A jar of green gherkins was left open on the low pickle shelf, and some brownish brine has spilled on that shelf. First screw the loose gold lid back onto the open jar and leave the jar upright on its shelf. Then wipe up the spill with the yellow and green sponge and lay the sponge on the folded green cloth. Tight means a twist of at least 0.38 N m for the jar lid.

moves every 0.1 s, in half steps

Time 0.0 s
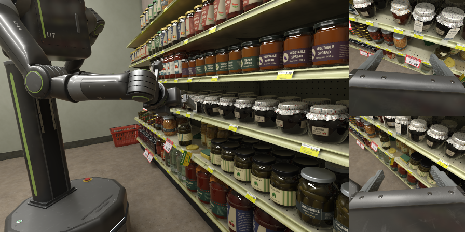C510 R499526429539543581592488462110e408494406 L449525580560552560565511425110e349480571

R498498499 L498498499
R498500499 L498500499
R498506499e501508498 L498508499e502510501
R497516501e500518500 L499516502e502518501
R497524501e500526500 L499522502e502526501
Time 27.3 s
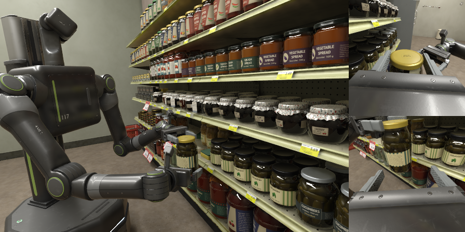C510 R502581433540521589591500459110e410569404 L507559454544501410410501456073e423586535

R498496499 L517494465498506499500
L510494478
L505492486497502501500
L502492494
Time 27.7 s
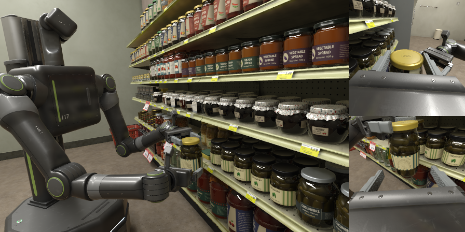C510 R502581432540520589591500459110e410569404 L510559448541501409409500459073e427585530

hold
hold
hold
hold
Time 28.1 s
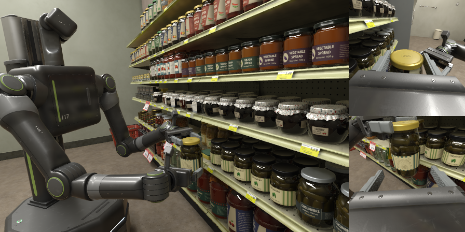C510 R502581432540520589591500459110e410569404 L510559448541501409409500459073e428585530

hold
R496494502 L497490501
hold
hold
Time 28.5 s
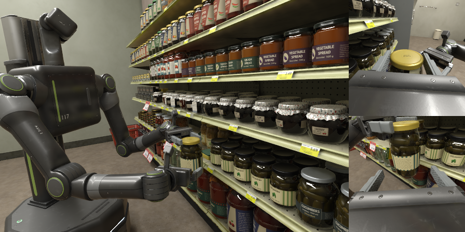C510 R502580433540520589591500459110e410569404 L510559448541501409409500459073e428585530

hold
R499498504 L498492496
R502498511 L496492492
R506496519 L491492484
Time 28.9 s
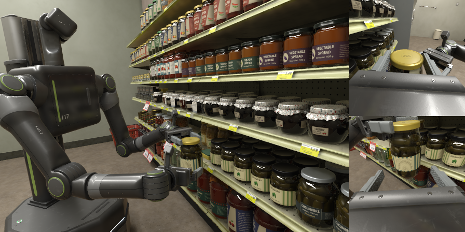C510 R502580434540520590591500459110e410569405 L510559447541501409409500459073e427585529

R509496526 L488492479
R512496532 L487492474
R513496538 L486492471
R512496535 L485492473
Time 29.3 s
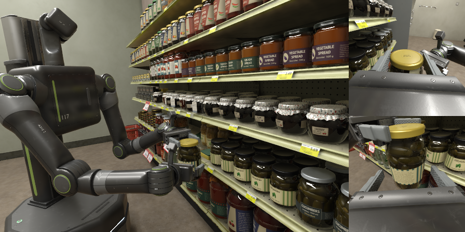C510 R505580441540520590591500459110e412569410 L508559442541501409409500459073e424585523

R511498530 L486492478
R507498522 L491492484
R503496514 L494492491
L496492495
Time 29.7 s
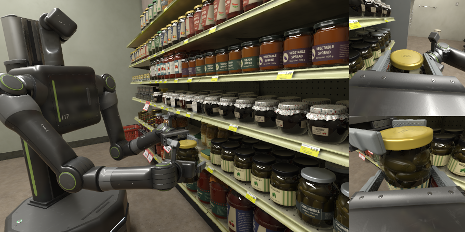C510 R507580446540520590591500459110e414568413 L506559438541501409409500459073e422585518

hold
R497498501500500500460
R497498501500500500460
R497498501498500499460
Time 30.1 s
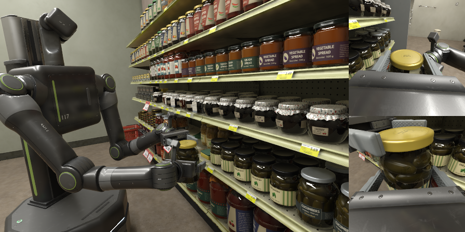C510 R507580446540520590591500459110e414568413 L506559438541501409409500459073e422585518

hold
R499498502500500500460
R500496500500500500460
R497496501500500500490
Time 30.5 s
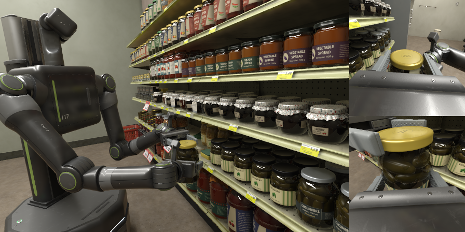C510 R507580446540521589591500459088e414568413 L506559438541501409409499459073e422585518

R497496501500500500490
R497496501500500500490
hold
hold
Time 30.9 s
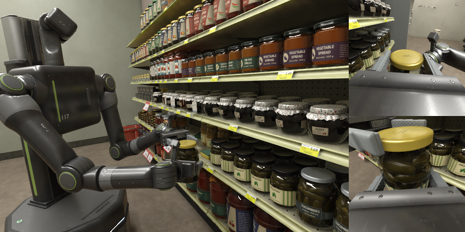C510 R507580446540521589591500459088e414568413 L506559438540501409409499460073e422585518

hold
hold
L498494499499504497500
L497494501499508497500
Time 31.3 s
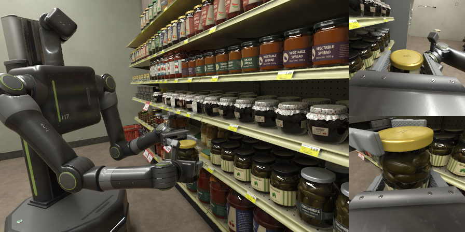C510 R507580445540521589591500459088e414568413 L506559438540501408408499460073e423585518

L497494501498510499500
L497494501498512499500
L497494501499514497500
L497494501499512497500
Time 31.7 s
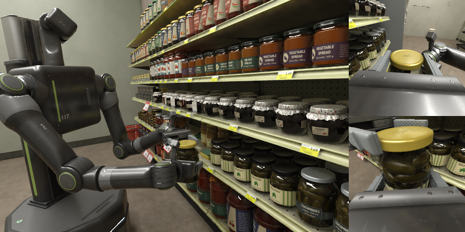C510 R507580446541521589591500458088e413569413 L506559438533501405405499467073e427585521

L497494501499512497500
L496494499499512497500
L498494499498512499500
L498494499498512499500
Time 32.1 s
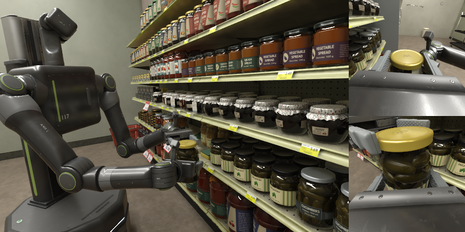C510 R507580446541521589591500458088e413569413 L506559438525501403403499475073e431584523

L497492501499512497500
L497492501499514497500
L496494499499514497500
L496494499499516497500
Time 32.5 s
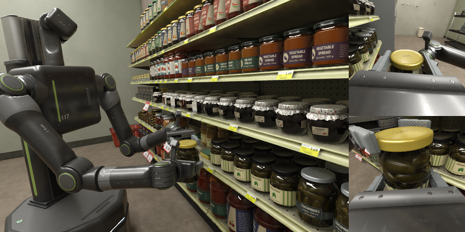C510 R508580445543521588590500456088e413569414 L506559438520501402402499480073e434583525

R497496501500498500500 L497494501498498499500
L497494501
hold
hold
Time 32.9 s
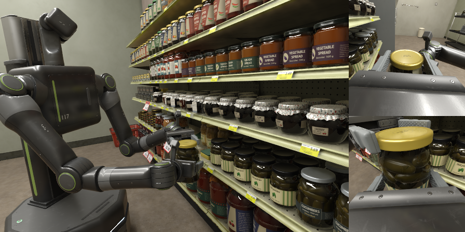C510 R508580445543520588590500457088e413569414 L506559438521500402402499479073e434583524

hold
R497496501500500500522
hold
hold
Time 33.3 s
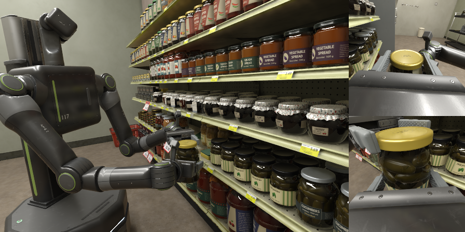C510 R508580445543520588590500456089e413569414 L506559438521500402402499479073e434583524

hold
hold
hold
hold
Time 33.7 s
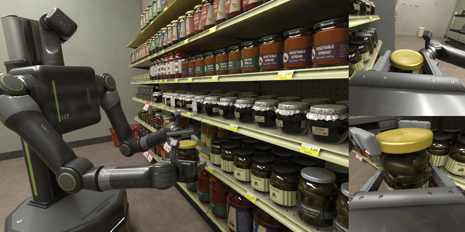C510 R508580446543520588590500457110e413569414 L506559438521501402402499479073e434583524

hold
L501492506
L504492512498496499500
L509492523498492499500
